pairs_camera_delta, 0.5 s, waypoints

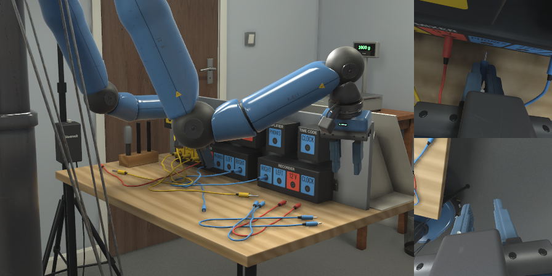R 298 60 1225, 12 91 41, 89 8 -44, 34. L 3 84 1945, 32 84 43, 63 15 -77, 11. Base. Camera 500, 0 -98 -19

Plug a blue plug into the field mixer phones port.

R: position x=+0 y=+0 z=+0 rotation rx=+0.0 ry=+0.1 rz=-0.1 | L: position x=+8 y=-1 z=+8 rotation rx=-0.5 ry=-0.1 rz=+0.5 grip=-11 | base forward=+0 left=+0 turn_left=+0.0
